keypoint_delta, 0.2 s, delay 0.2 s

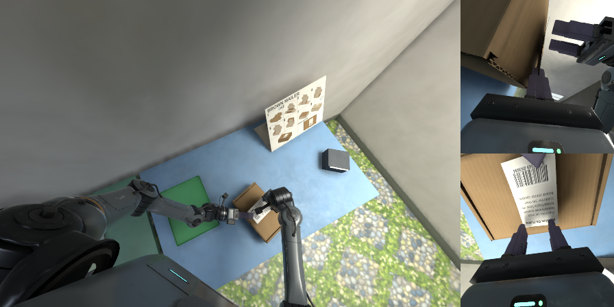R 193 898 85, 0 100 -1, -66 1 76, 44. L 99 914 26, 98 20 -8, 20 -98 -2, 0. Base. Camera 1810, 0 93 36, 100 0 0

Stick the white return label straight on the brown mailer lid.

R500517500499500500499499500 L500500501499505501501496501 B500500500
